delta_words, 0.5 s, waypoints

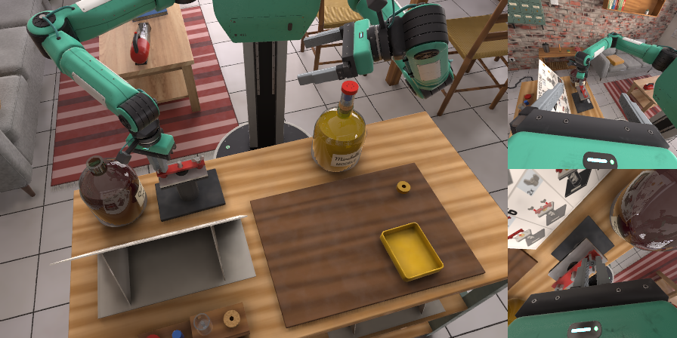R -287 801 603, 0 100 -1, -96 0 27, 14. L 89 458 600, -92 36 16, 18 3 98, 110. Base. Camera 975, -3 81 59, 100 4 0

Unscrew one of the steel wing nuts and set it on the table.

R right 0 ccw 69 tipleft 1 close 14 L right 0 B500500500
